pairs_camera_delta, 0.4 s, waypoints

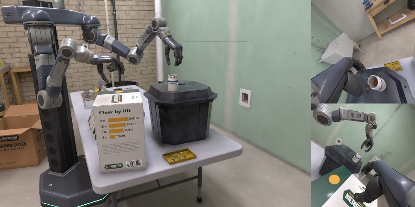R -198 -131 1091, 42 81 41, 81 -54 22, 67, tips 15 6 125, 24 88 125, 7 87 125, -10 40 66, -21 39 59. L 92 -218 1228, 4 96 28, -69 -18 70, 40, tips 15 -19 125, 24 -75 126, 7 -74 125, -10 -40 66, -22 -39 60. Base. Camera 1107, -4 -96 -28

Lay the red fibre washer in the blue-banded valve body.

R: position x=+0 y=+0 z=+0 grip=+1 thumb thumb_x=+1 thumb_y=-1 thumb_z=-1 index index_x=+0 index_y=+0 index_z=+1 middle middle_x=-1 middle_y=+0 middle_z=+0 ring ring_x=+0 ring_y=+0 ring_z=+0 little little_x=+0 little_y=+0 little_z=+0 | L: position x=+0 y=+0 z=+0 grip=+24 thumb thumb_x=+0 thumb_y=+28 thumb_z=-1 index index_x=-6 index_y=-29 index_z=-1 middle middle_x=-1 middle_y=+30 middle_z=-40 ring ring_x=+0 ring_y=+0 ring_z=+0 little little_x=+1 little_y=+0 little_z=+0 | base forward=+0 left=+0 turn_left=+0.0
